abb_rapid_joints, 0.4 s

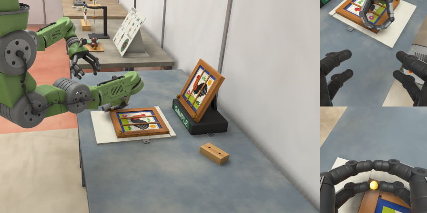R joints -23 9 61 18 69 -88 39, 533 179 837, -4 71 -71, 100 5 0, 0, tips 18 -7 131, 18 6 132, -18 15 131, -18 -15 130. L joints 40 2 90 4 103 -147 45, 494 337 945, 18 -68 -71, -97 -26 0, 70, tips 18 43 145, 18 -43 145, -18 -43 145, -18 42 146. Torso joints 669. Base. Camera -26 -1060 1510, 50 75 -44, 85 -53 7
T_ROB_R: MoveAbsJ [-23.3,9.0,60.5,18.2,69.3,-88.0,39.0], vmax, fine, tool0;
T_ROB_R: g_MoveTo 0.0;
T_ROB_R: Set_thumb [18.4,-7.0,131.5];
T_ROB_R: Set_index [18.4,5.8,131.6];
T_ROB_R: Set_middle [-18.4,15.1,131.0];
T_ROB_R: Set_ring [-18.4,-14.7,130.4];
T_ROB_L: MoveAbsJ [40.2,2.0,89.8,4.2,102.5,-146.6,44.8], vmax, fine, tool0;
T_ROB_L: g_MoveTo 69.7;
T_ROB_L: Set_thumb [18.4,42.8,145.4];
T_ROB_L: Set_index [18.4,-42.9,145.2];
T_ROB_L: Set_middle [-18.4,-43.0,145.3];
T_ROB_L: Set_ring [-18.4,42.4,145.6];
Set_torso [669.3];
Set_base [0.0,0.0,0.0];

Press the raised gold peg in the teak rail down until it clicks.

T_ROB_R: MoveAbsJ [-23.3,8.8,61.5,18.3,69.5,-88.8,39.9], vmax, fine, tool0;
T_ROB_R: Set_thumb [18.4,-6.6,129.4];
T_ROB_R: Set_index [18.4,0.8,128.6];
T_ROB_R: Set_middle [-18.4,10.5,128.9];
T_ROB_R: Set_ring [-18.4,-11.1,129.4];
T_ROB_L: MoveAbsJ [40.2,1.9,89.8,4.2,102.6,-146.6,44.8], vmax, fine, tool0;
T_ROB_L: g_MoveTo 69.5;
T_ROB_L: Set_thumb [18.4,42.8,145.8];
T_ROB_L: Set_index [18.4,-42.6,144.7];
T_ROB_L: Set_middle [-18.4,-42.5,145.3];
T_ROB_L: Set_ring [-18.4,41.7,145.7];
Set_base [0.0,-0.1,0.0];
